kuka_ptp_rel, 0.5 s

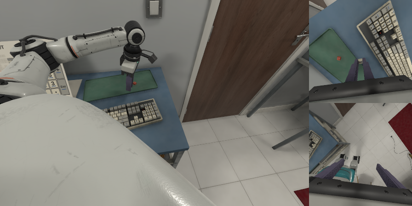R joints 161 40 -116 100 -36 106 -125, 314 -200 1265, 0 0 -100, 0 -100 0, 128. L joints 65 72 -62 104 76 -107 -29, 396 455 930, -11 20 -97, -84 -54 -2, 17. Torso joints 370. Base. Head 41 49. Camera 129 52 1337, 50 44 -75, 66 -75 0

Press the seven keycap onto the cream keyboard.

R: PTP_REL {A1 0.04, A2 -0.05, A3 0.03, A4 -0.04, A5 0.05, A6 0.04, A7 0.02}
L: PTP_REL {A1 3.17, A2 -7.76, A3 -5.03, A4 8.39, A5 7.54, A6 -1.51, A7 39.25}
L: GRIP(8.9)
